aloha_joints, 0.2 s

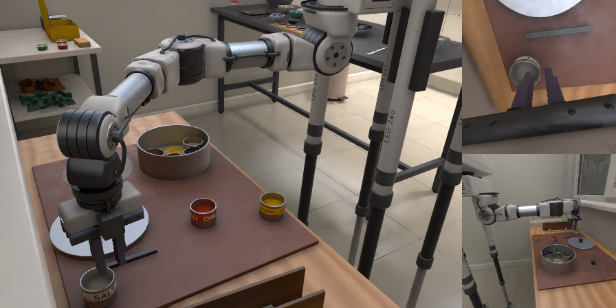R joints 6 91 -91 63 -88 89 -45, 825 283 74, 0 0 -100, -98 -21 0, 20. Torso joints 631. Base. Camera 857 804 534, -37 -80 -48, -91 41 1
[0.102, 1.597, -1.595, 1.104, -1.538, 1.561, -0.783, 0.19, 0.631, 0.000, 0.000, 0.000]

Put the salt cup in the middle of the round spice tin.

[0.098, 1.577, -1.607, 1.099, -1.549, 1.542, -0.784, 0.19, 0.631, 0.000, 0.000, 0.000]
